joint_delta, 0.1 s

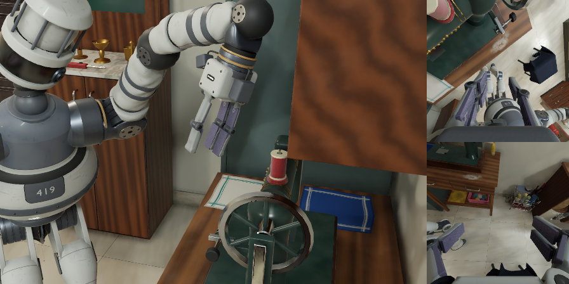R joints 10 87 -110 108 121 102 -19, 321 -367 1057, 51 46 -73, 75 -66 11, 120. L joints 166 0 -22 38 31 -116 1, 464 220 1088, -12 -30 -95, 18 -94 28, 43. Torso joints 370. Camera 1143 -168 1439, -78 47 -41, 51 86 2

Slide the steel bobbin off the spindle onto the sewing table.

R501502501499501501501500 L474557721452347504620499 T499
